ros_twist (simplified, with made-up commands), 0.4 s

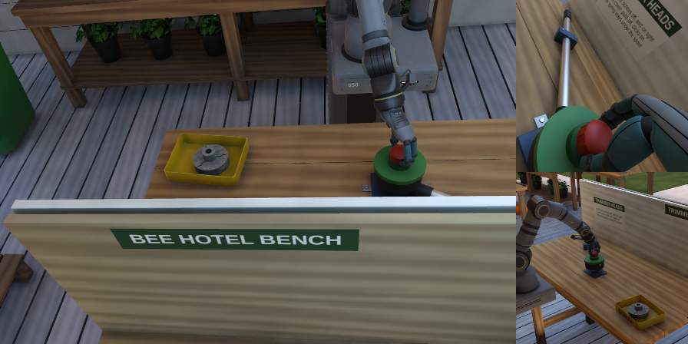R 513 47 123, -1 0 -100, 93 37 -1, 38, tips 11 13 104, 17 65 105, 3 64 105. Base. Camera 1263 -110 918, -65 -16 -74, -9 99 -13

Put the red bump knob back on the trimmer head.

twist: {linear: {x: 0.001, y: 0.000, z: 0.000}, angular: {x: 0.01, y: 0.01, z: -0.90}}
gripper: {position: 0.023}
thumb: {thumb_x: 0.000, thumb_y: 0.000, thumb_z: 0.000}
index: {index_x: 0.000, index_y: 0.000, index_z: 0.000}
middle: {middle_x: 0.000, middle_y: 0.000, middle_z: 0.000}
cmd_vel: {linear: {x: 0.000, y: 0.000}, angular: {z: 0.000}}
